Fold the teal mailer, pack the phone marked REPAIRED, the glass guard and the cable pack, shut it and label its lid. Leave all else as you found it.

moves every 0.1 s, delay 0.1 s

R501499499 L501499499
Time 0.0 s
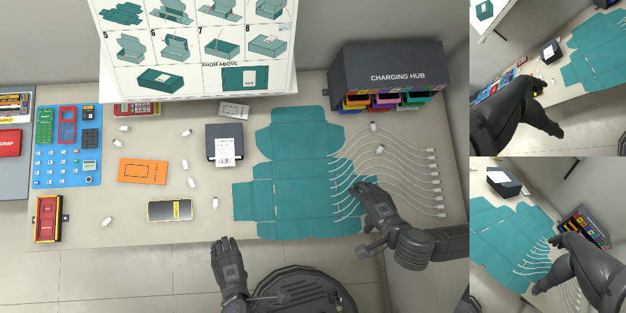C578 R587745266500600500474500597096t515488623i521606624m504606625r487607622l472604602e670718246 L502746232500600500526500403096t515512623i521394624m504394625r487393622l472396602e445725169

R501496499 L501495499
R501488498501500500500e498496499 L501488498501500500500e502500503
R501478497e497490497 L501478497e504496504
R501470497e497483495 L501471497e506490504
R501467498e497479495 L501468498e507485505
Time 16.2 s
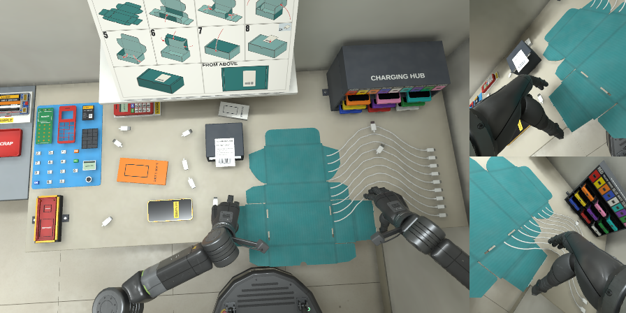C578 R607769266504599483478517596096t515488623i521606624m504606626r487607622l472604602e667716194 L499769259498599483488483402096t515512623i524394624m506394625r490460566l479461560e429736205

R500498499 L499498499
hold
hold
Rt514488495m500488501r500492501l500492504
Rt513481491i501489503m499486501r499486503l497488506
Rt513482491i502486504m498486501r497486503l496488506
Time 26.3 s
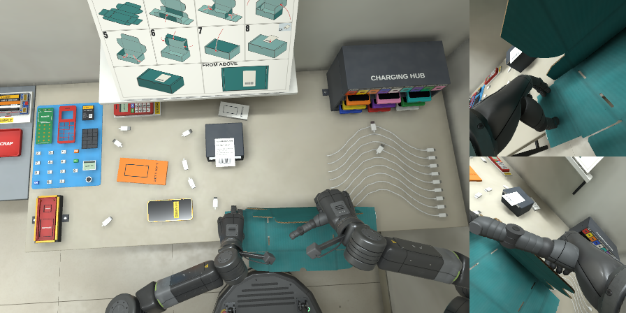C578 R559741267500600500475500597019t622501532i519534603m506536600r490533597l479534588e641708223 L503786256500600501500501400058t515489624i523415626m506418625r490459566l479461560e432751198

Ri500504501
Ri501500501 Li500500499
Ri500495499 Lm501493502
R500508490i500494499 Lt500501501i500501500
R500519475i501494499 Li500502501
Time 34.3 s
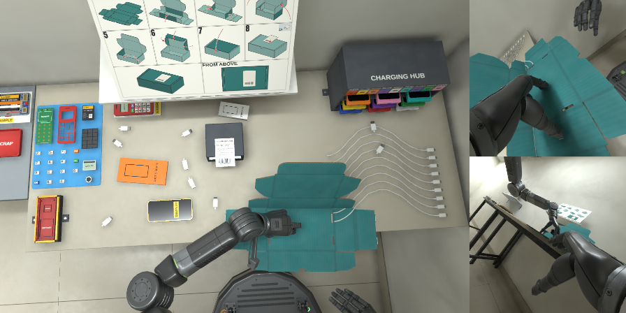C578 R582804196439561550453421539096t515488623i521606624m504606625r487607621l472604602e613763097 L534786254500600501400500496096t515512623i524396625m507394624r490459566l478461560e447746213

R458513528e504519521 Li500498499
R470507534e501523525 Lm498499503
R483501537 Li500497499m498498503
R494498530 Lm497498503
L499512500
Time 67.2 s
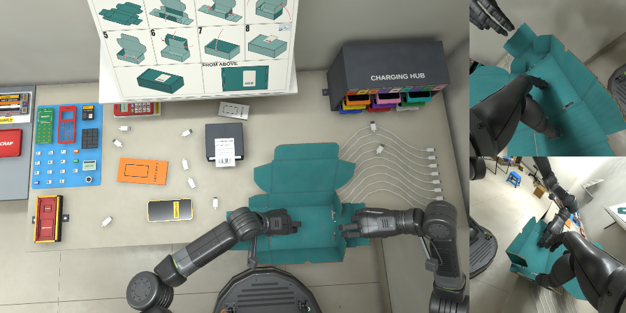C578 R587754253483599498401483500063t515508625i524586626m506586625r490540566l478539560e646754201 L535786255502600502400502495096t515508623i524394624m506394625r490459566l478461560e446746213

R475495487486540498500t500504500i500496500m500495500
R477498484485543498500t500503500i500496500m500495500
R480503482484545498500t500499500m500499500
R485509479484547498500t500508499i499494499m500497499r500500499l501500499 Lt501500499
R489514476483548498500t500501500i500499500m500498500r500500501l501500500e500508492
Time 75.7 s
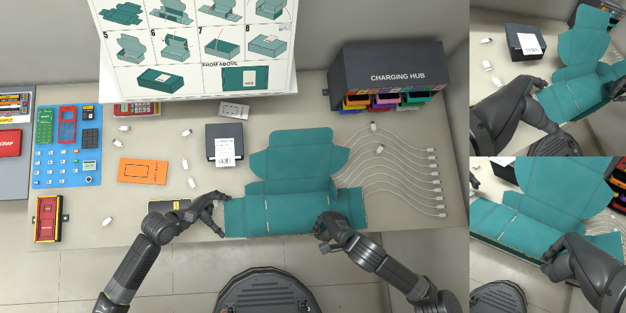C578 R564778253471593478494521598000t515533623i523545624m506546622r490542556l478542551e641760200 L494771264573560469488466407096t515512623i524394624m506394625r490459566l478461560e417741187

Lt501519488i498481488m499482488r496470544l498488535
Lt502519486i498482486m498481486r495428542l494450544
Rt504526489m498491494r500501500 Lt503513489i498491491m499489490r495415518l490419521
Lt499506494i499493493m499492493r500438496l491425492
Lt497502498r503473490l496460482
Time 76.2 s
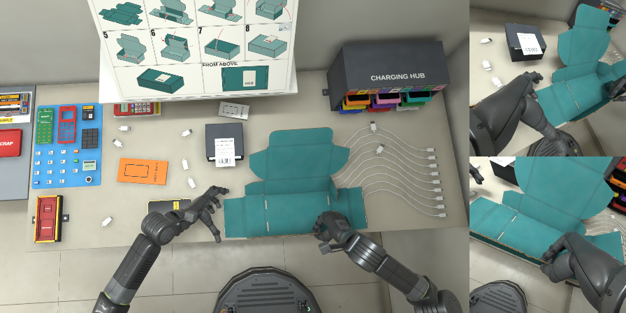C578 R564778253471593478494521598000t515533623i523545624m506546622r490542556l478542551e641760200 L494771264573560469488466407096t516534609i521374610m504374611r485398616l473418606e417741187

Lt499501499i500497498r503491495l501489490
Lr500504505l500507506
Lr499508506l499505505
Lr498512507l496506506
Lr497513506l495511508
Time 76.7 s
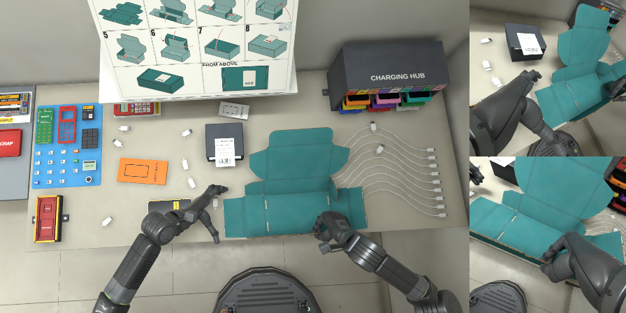C578 R565779253471593478494521598000t516533623i523545624m507546622r490543556l478542551e641760200 L494771264573560469488466407096t515536606i521370607m504370608r487375610l469384593e417741187

Lr494513505
Rm498490493 Lr495513504l496511507
Lr498513503l497512506
Lr501513503l497512505
Rt504526489m499491495 Lr502513502l498513505
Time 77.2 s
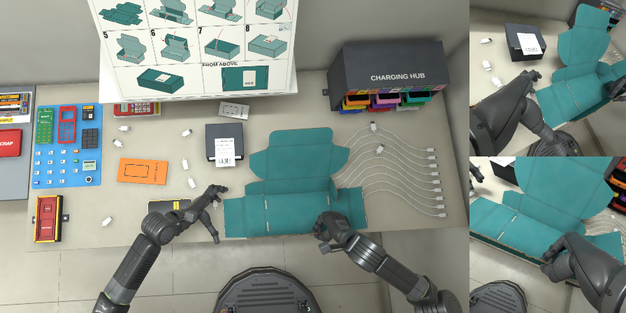C578 R564778253471593478494521598000t516533623i523545624m505546622r490543556l478542551e641760200 L494771264573560469488466407096t515537606i521370607m504370608r481395617l462398603e417741187

Lr502513501l500512504
Lr502513500l502511503
Lr502513500l504511502
Rm498490493 Lr501513499l504511502
Lr501512498l505511501
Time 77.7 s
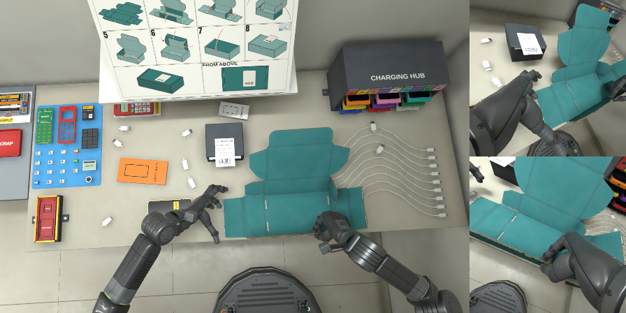C578 R565778253471593478494521598000t516533623i523545624m507546622r490543556l478542551e641760200 L494771264573560469488466407096t515537606i521370607m504370608r484416619l462417609e417741187

L503503506500501500500r501512497l505511500
Rm499491494 L508508515r502512497l505511500
L514512520500502500500r502511496l504511499
L519514520500503500500r502511496l504510498
L523512514500503501500r502511495l504510498
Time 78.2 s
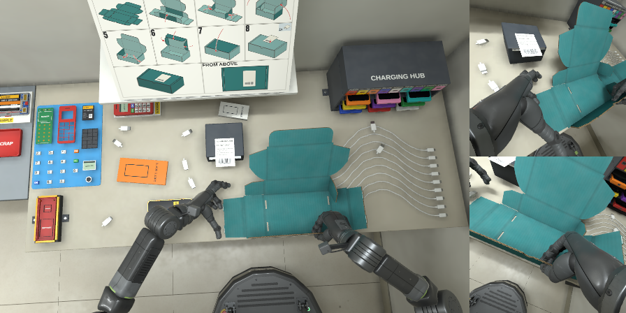C578 R564779253471593478494521598000t516533623i523545624m506546622r490543556l478542551e641760200 L496773268573560468487466407096t515537606i521370607m504370608r486435615l470434610e421743191

L528510506500503501500r501510494l504510497
L531507499r501510494l504510496
L532506494r501509493l504510496
L529503494r501509493l504509495
L526500496r501508493l504509495
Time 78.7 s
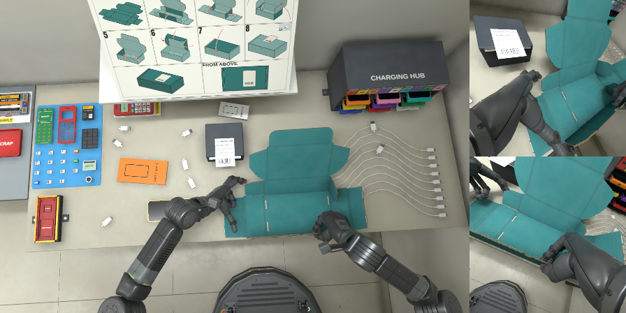C578 R564779253471593478494521598000t516533623i523545624m506546622r490543556l478542551e641760200 L509779271571561465483466408096t515537606i521370607m504370608r488451606l476450605e429747198

L523498498r501508492l504508494
L522498499r501507492l504508494e508499509
L520498499r501507492l504508493
L518498500r501506491l504507493
L517498499r501506491l503506494
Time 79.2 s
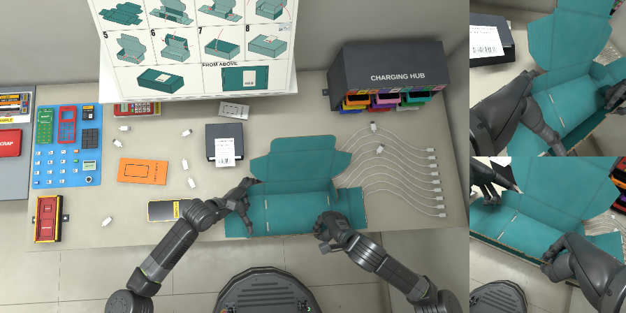C578 R564779253471593478494521598000t516533623i523545624m506546622r490543556l478542551e641760200 L520779270571561465484466407096t515537606i521370607m504370608r490463594l480463596e433748202

Ri496488494m498490494 L515497498r501505491l503504495
L513496495501497500500r501504491l503502496
L511494492501493500500r500504491l502500497
L510494491501489500500r500503492l502500497
L510494490502488499500r500501493l502500497
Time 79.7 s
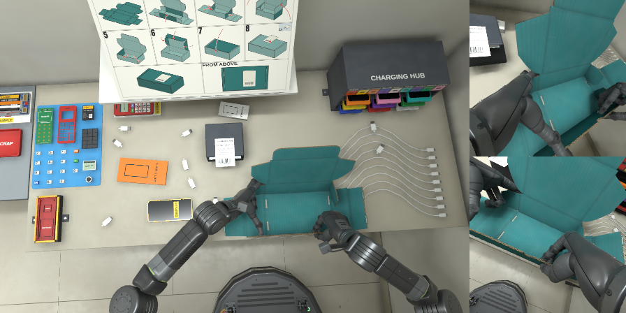C578 R565778253471593478494521598000t516533623i523545624m506546622r490543556l478542551e641760200 L527777270573561468487466407096t515537606i520370607m504370608r491470580l482470588e435748203

L510495491502488499500l502500497
L510496491502488500500r500499496l502500497
L510496491502488500500r500499496l502500497
L510496491502487500500r500499496l502499497
L510497491502488500500r500498496l502499497
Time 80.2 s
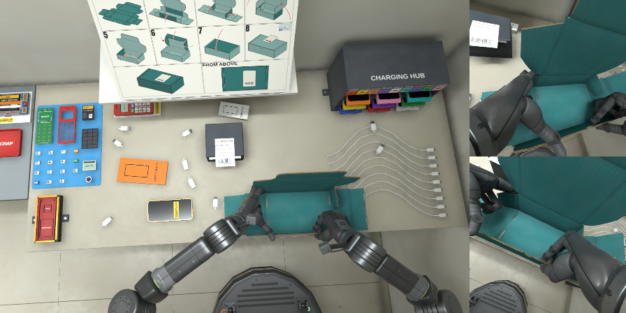C578 R565778253471593478494521598000t516533623i523545624m506546622r490543556l478542551e641760200 L531776266578561486507469405096t515537606i520370607m504369608r491470573l482471583e434751201

L511497492501488501500r499498497l502499497
L509500494503491501500r499498497l501500497
L506503496506494501500l501500497
L504507498508498502500i501501501l501500497
L503508499509499503500l502499497
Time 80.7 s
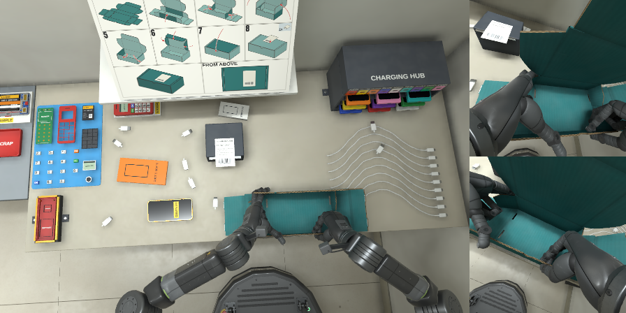C578 R565779253471593478494521598000t516532623i522545624m506546622r490543556l478542551e641760200 L534775265579562503524474407096t515537606i520369606m504367607r491467568l482471578e437756198

L503508499509499503500l502499497e502507495
L503508499508499502500l502499497
L503506499506500502500m499500500l501499496
hold
Lt497499501m500499500l501499496
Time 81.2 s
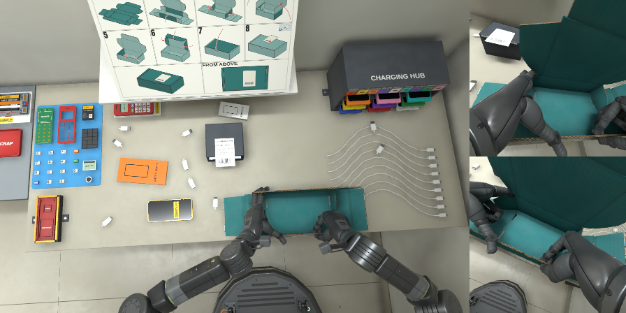C578 R565778253471593478494521598000t516532623i522545624m506546622r490543556l478542551e641760200 L535778265576563513527487405096t517537606i520368605m504369607r491467567l482470574e438760196

R499501500 Ll501499496
Lt497499500m501500500
Rt502518494i498492496m499494496 Ll501499496
Rt500504499i499498499m500498499
Rt500499500i500501500m500501500 Li502502502l501499497
Ri498502500m500502500
Rt500499499i500503500m500503500
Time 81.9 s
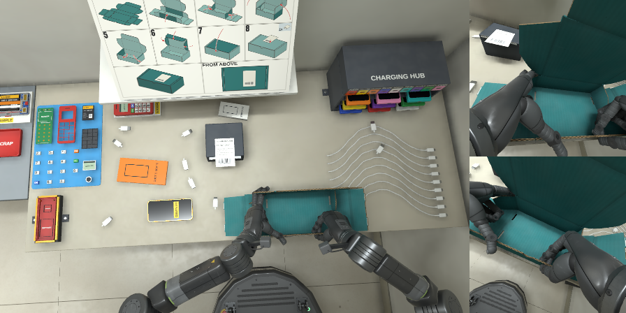C578 R565779253471593478494521598000t515530623i523545624m507546622r490543556l478542551e641761200 L535778265576564513527487405096t517537605i520368605m505368607r491467567l481469567e438760196

Rt501499499m500503500
Rt501495500i501511502m500511502r500499502l500499501
Rt500494501i500514502m500514503r500498504l501497503
Rt500494501i501513501m500513502r500499503l501498505
Rt499498501i500510500m500508501r500499506 Ll501498497
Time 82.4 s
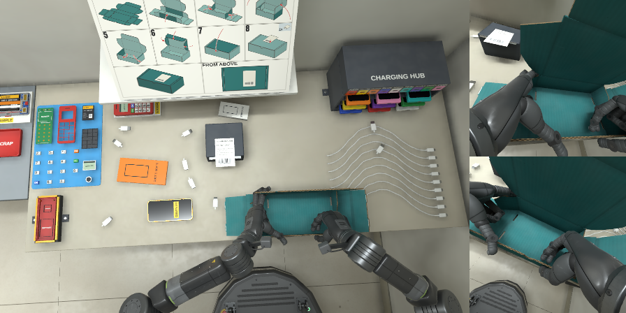C578 R564779253471593478494521598015t516525623i523555625m507556623r490542558l478540552e641761200 L536778265576564513527487404096t518537605i521369606m505368607r491467567l481469567e438760196

R500499499500501500500t500502501m499504501l500500502
R500498498t500505500r500499505l500500502 Ll501498497
R501496497500501500500t500506500 Ll501499498
R501494496r500500502l501500502
R501492496
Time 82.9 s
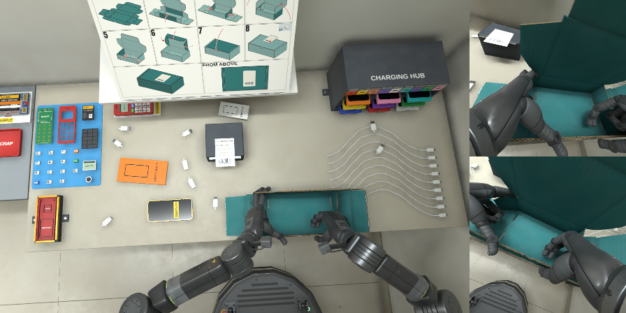C578 R565779253470593478495521598023t515526624i523564625m506565625r490540565l478539557e641761200 L536778265576564513527487404096t518538605i521369606m505368607r491467567l480467563e438760196

R501486497r500500501l500500502
R501480498l500500502
R500474499
R499475499
R499483499
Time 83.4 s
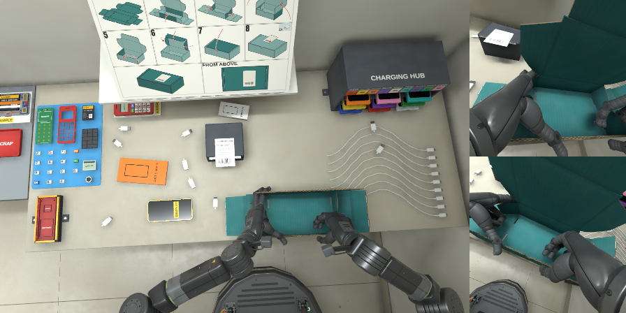C578 R565772252470593479496521598021t515528624i523564625m506565625r490540566l478539559e641758202 L536778265576564513527487404096t518538605i521369606m505368607r491467567l480467563e438760196

R500493499
hold
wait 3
R500499499
R501499499
hold
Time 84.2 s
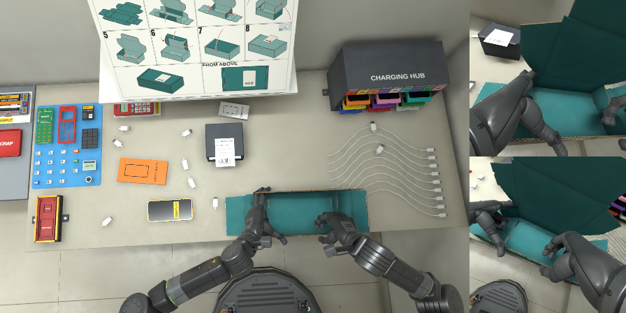C578 R565767252470593479496521598021t515528624i523564625m506565625r490540566l479539560e640757204 L536778265576564513527487404096t518538605i521369606m505368607r491467567l480467563e438760196

hold
hold
R504489491506492504500t500496500i500505500m500505500
R509478484512484507500t500490500i500510500m500510500
R516470479517478510500t500485500i500515500m500515500
R521468480519475511500t500482500i500517500m500517500
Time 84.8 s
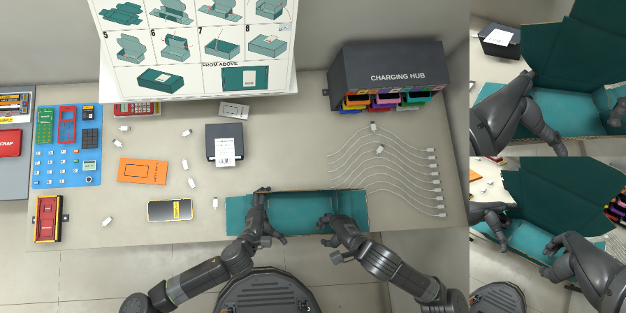C578 R566764249468593482486514598029t515525624i523569625m506569625r490540566l479539560e645756200 L536778265576564512526487404096t518538605i521369606m505368607r491467567l480467563e438760196

R530468486520473512500i500513500m500513500
R538468492521471512500
R545471502521472512500
R551474510521473512500e511499465
R556481518521473512500e492521486
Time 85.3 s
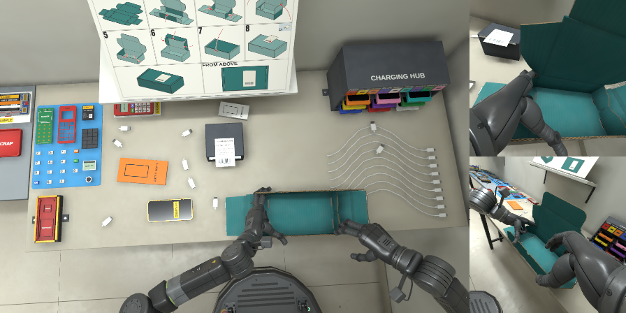C578 R581749244456590495446478581064t515507624i524586625m506586625r490540566l479539560e665745177 L536778265576564513527487404096t517537605i521369606m505368607r491467567l480467563e438760196

R558489522522471513500
R556501526523469513500
R550514530523468513500
R537529530522469512500
R523541528521470511500
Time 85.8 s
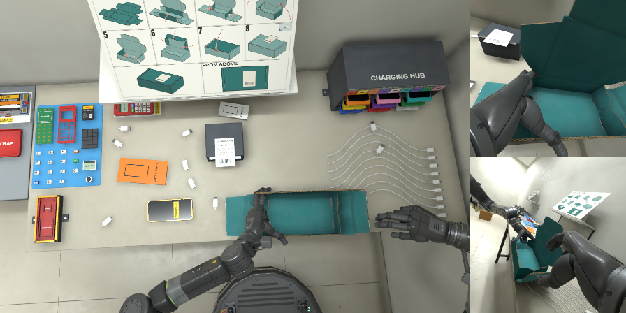C578 R607746255439579502427442535064t515507624i524586625m506587625r490540566l479539560e658755180 L536778265576564513527487404096t518538605i521369606m505368607r491467567l480467563e438760196

R510547521516477508500
R501548513509486504500
R496547506
R494541502
R490529500
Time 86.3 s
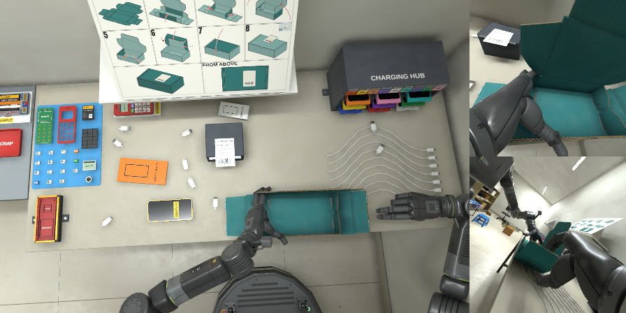C578 R613766265429570498430429498064t515507624i524586625m506587625r490540566l479539560e646758197 L536778265576564512527487404096t518538605i521369606m505368607r491467567l480467563e438760196

R483511499
R477495499
R475486499
R475484499
R474486499
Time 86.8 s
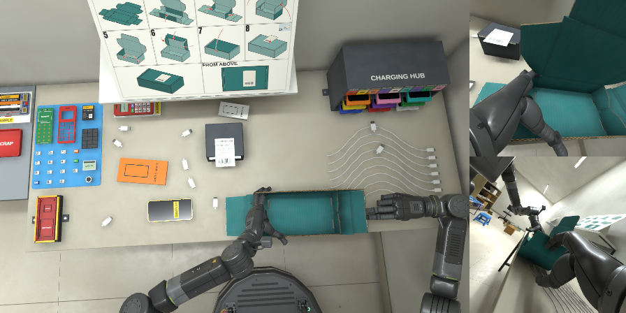C578 R605771265430571498429429498064t515507624i524586625m506587625r490540566l479539560e642762196 L536778265576564512527487404096t518538605i521369606m505368607r491467567l480467563e438760196

R472489499
R471491498e495505498
R471494498
R471496498
R472500499
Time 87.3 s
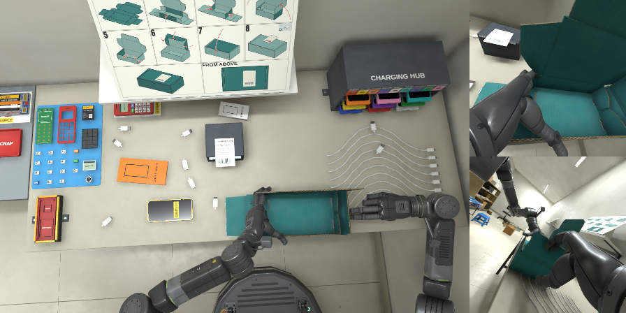C578 R593767264430571498429430498064t515507624i523586625m506587625r490540566l479539560e640765195 L536778265576564513527487404096t518538605i521369606m505368607r491467567l480467563e438760196

R474501499
R477505499500500499500
R479510499500500496500
R483514499500500491500
R487515499501500484500
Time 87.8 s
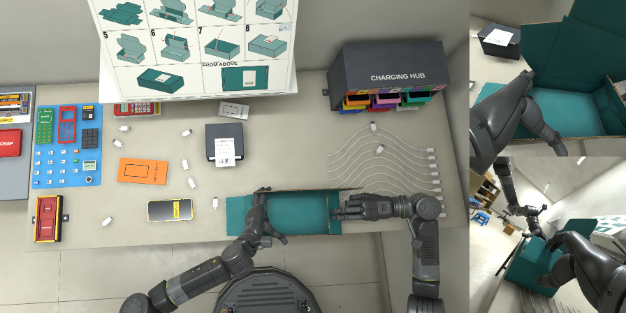C578 R581769264431572498428431498064t515507624i523586625m506585625r490540566l479539560e636768195 L536778265576564512527487404096t518538605i521369606m505368607r491467567l480467563e438760196

R492513499501500480500m501502501
R496512499501500479500
R498510499500500483500
R499506499500500490500
L499502499
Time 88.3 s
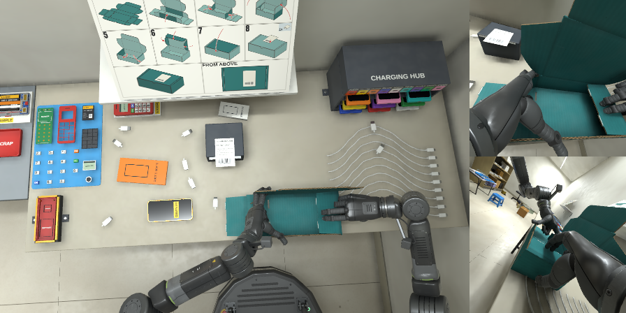C578 R579776264455589499411455497065t515507624i523586625m507588626r490540566l479539560e638764198 L536778265576564512527487405096t518538605i521369606m505368607r491467567l480467563e438760196

R500500499m500499500
hold
R500500499500500499500t500503500i500496500m500500499
R499501501500500494500t500509500i500499500
R498502502500500488500t500512500
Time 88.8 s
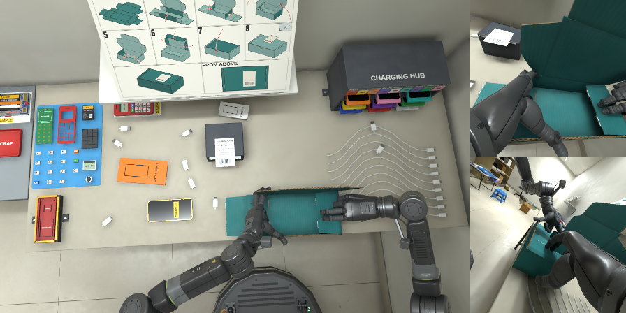C578 R579776264457590499410457498064t515508624i524586625m507589625r490540566l479539560e638764198 L536778265576564512527487405096t518538605i521369606m505368607r491467567l480467563e438760196

R497502502500499485500t500512500
R497503501501499484500t500506500i500498500
R497503500501500484500i500495500m499496500r500500499l500500499
R497503499501500484500r500500498l500500498
R497503499500500484500t500503499i500493500m500494500r500500497
